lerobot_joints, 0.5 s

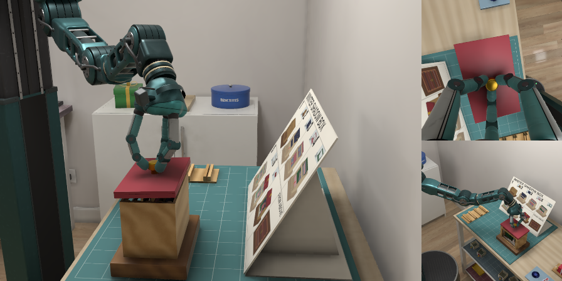R joints 33 67 47 -4 -67 164, 630 -401 195, -2 -27 -96, -93 37 -8, 17, tips 0 -16 152, 14 8 152, -15 9 151. Torso joints 654. Camera 1097 -1142 503, -41 87 -29, 91 42 -1
{"j1.pos": 32.6, "j2.pos": 66.9, "j3.pos": 47.3, "j4.pos": -3.9, "j5.pos": -67.5, "j6.pos": 164.2, "grip.pos": 11, "thumb_x.pos": 0.0, "thumb_y.pos": -16.2, "thumb_z.pos": 151.8, "index_x.pos": 14.5, "index_y.pos": 8.4, "index_z.pos": 151.5, "middle_x.pos": -14.9, "middle_y.pos": 8.6, "middle_z.pos": 151.0, "t1.pos": 653.7}

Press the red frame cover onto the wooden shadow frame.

{"j1.pos": 32.9, "j2.pos": 66.3, "j3.pos": 47.3, "j4.pos": -2.8, "j5.pos": -67.0, "j6.pos": 164.2, "grip.pos": 22, "thumb_x.pos": -1.0, "thumb_y.pos": 17.9, "thumb_z.pos": 127.8, "index_x.pos": -25.3, "index_y.pos": -13.5, "index_z.pos": 114.7, "middle_x.pos": 24.1, "middle_y.pos": -15.4, "middle_z.pos": 113.0, "t1.pos": 653.7}
